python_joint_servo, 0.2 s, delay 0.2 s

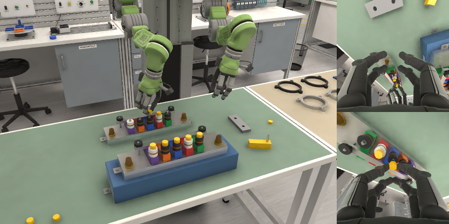R joints -9 -29 91 35 42 -137 101, 428 -181 116, -16 -18 -97, 75 -66 0, 14, tips 18 -14 146, 18 16 146, -18 5 146, -18 -6 146. L joints -6 -22 74 62 77 -150 -116, 457 95 170, -4 -24 -97, 98 -18 0, 26, tips 18 21 146, 18 -21 147, -18 -20 146, -18 21 147. Torso joints 770. Base. Camera 1384 -276 680, -84 16 -52, 19 98 0
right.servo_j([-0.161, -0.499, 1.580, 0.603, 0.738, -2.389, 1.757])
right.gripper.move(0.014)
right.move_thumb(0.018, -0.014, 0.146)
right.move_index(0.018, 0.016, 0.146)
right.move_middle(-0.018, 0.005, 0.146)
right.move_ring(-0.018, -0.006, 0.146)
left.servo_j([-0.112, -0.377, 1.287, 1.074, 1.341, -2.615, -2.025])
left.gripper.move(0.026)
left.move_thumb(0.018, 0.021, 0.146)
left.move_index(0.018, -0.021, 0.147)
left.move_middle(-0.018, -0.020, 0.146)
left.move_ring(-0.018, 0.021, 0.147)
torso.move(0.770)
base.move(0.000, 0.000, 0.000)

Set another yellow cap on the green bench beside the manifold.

right.servo_j([-0.164, -0.221, 1.417, 0.452, 0.714, -2.341, 1.769])
right.gripper.move(0.000)
right.move_thumb(0.018, -0.008, 0.144)
right.move_index(0.018, 0.007, 0.144)
right.move_middle(-0.018, -0.002, 0.143)
right.move_ring(-0.018, 0.001, 0.143)
left.servo_j([-0.111, -0.373, 1.284, 1.071, 1.340, -2.614, -2.026])
